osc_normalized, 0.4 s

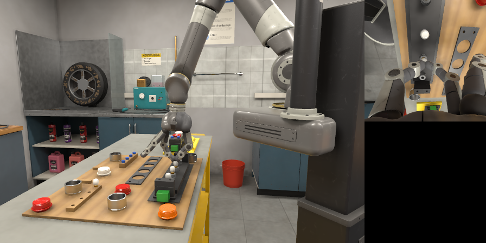R 406 206 93, 5 4 -100, 67 74 6, 0, tips 0 -11 174, 30 116 164, 0 8 177, -30 116 164. Base. Camera -387 689 369, 83 -54 -15, -55 -84 -1

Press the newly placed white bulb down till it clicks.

[0.005, -0.002, 0.079, -0.004, 0.003, 0.001, 1.00, 0.000, 0.000, 0.000, 0.000, 0.004, -0.008, 0.000, 0.000, 0.000, 0.000, 0.000, 0.000, 0.000, 0.000, 0.000]
